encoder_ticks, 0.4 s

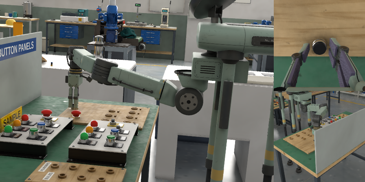R joints 2 103 95 60 77 93 118, 776 -349 32, 0 0 -100, 0 100 0, 46. Torso joints 619. Base. Camera 253 1642 532, 11 -97 -20, -99 -12 6
2072,3220,3123,2731,2921,3102,3391,46,619,0,0,2048

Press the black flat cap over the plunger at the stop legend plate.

2070,3219,3121,2732,2919,3100,3392,0,618,0,0,2048
